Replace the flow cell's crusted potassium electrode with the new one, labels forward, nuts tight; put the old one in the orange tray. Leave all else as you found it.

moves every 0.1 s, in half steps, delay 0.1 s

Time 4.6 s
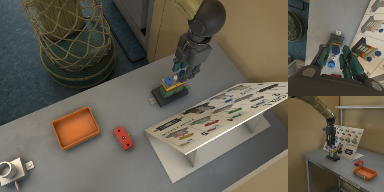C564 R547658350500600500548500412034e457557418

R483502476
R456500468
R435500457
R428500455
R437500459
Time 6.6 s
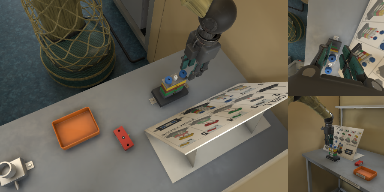C564 R553659352500600500548500412035e459561417

R445500463
R432500456
R428500455
R429500453
R440498460
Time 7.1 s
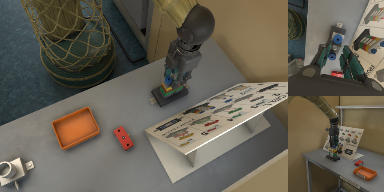C564 R537659343500600501547501412036e451555411

R451498470
R465500495
R478500518
R504498532
R533496531
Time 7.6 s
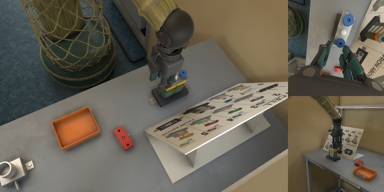C564 R527659341500600500547500412036e443549410

R556498539
R566498547
R572498547
R571500547
R561500542
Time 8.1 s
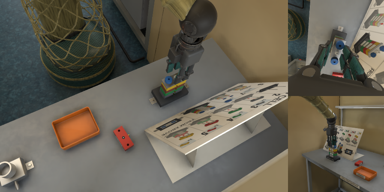C564 R543659350500600499547499412036e451553415

R548500533
R535500507
R523500484
R496500470
R468502471e485490490
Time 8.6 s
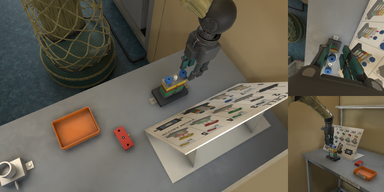C564 R553659352499600500548500412035e458561416

R445500463
R432500456
R428500455
R429500453
R440500460
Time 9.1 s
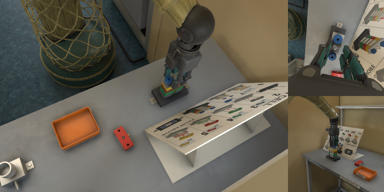C564 R537659343500600501547501412035e450555411

R452500467
R473498478
hold
hold
hold
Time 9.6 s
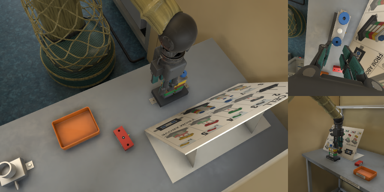C564 R529659338500600501548501412035e444552408

R500500500
R493500514
R489500528
R507498533
R532498529
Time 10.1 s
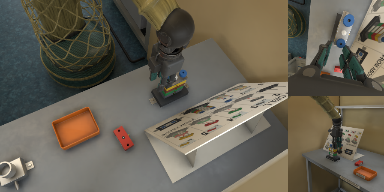C564 R528659341500600500547500412035e443549410

R555504537
R566502545
R570498546
R568500546
R559502542
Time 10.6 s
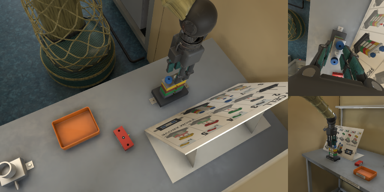C564 R543658350500600499547499412035e451553415

R548502533
R535502507
R520502480
R494500469e500514484
R468502473
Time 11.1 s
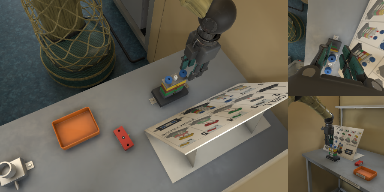C564 R553659352499600500547500412036e458561416

R448500466
R435500457
R435500459
R445500465
R465500484
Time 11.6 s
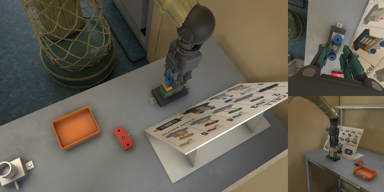C564 R538659344500600501547501412035e451556411

R480498503
hold
hold
hold
hold
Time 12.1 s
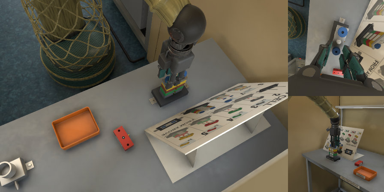C564 R534658343500600500547500412034e447552411

R499500502500500500478
hold
R500500500
hold
R500498500
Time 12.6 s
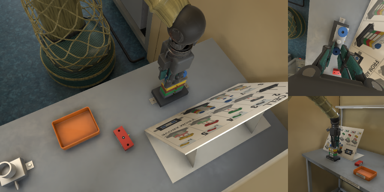C564 R534658343500600500547500412021e447552411

R500492500
R500490500
hold
hold
hold
R501496502
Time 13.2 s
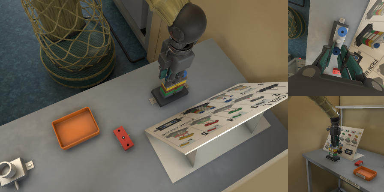C564 R534657343500600500547500412021e447552411

R501488502
R501480502
R498472499
R490464494
R478460487
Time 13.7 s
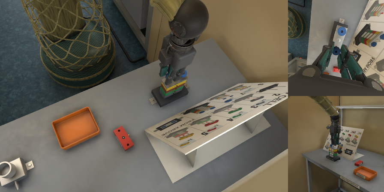C564 R534653343500600500547500412021e446550412

R456468476
R439484466
R436504463e467484486
R444524467
R456554476
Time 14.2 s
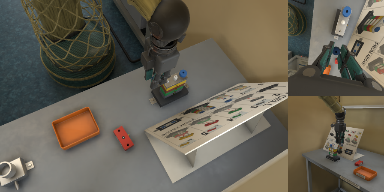C564 R520648335501600500547500412021e437545410

R469576483
R480588489
R490590494
R498590499
R500588500
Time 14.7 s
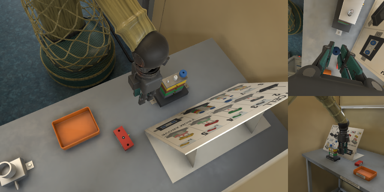C564 R514670332500600500547500412021e437550403

R501574502
R501556502
R500536500
R500522500
R500510500
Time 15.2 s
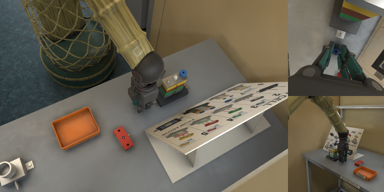C564 R514686332500600500547500412021e441558399

hold
hold
R501502502500500500516
hold
hold
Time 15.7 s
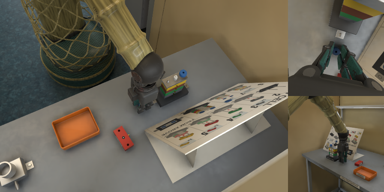C564 R514687332500600500547500412028e441559398

hold
R500494500
R500486500
R500472500
R500456500
